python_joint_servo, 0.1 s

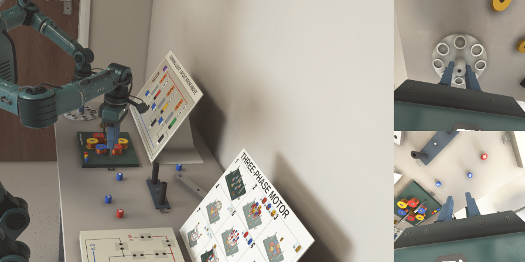R joints 101 60 -96 108 97 -92 72, 436 -281 177, 0 1 -100, -42 -91 0, 30. L joints 101 66 -122 111 86 -68 43, 403 329 32, 0 0 -100, -2 -100 0, 27. Torso joints 344. Base. Camera 188 -1735 896, 30 86 -41, 95 -27 13
right.servo_j([1.769, 1.052, -1.670, 1.876, 1.692, -1.609, 1.251])
right.gripper.move(0.030)
left.servo_j([1.761, 1.158, -2.133, 1.930, 1.503, -1.184, 0.748])
left.gripper.move(0.027)
torso.move(0.344)
base.move(0.000, 0.000, 0.000)

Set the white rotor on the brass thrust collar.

right.servo_j([1.769, 1.053, -1.670, 1.878, 1.692, -1.609, 1.251])
left.servo_j([1.785, 1.171, -2.118, 1.944, 1.520, -1.218, 0.739])
left.gripper.move(0.000)
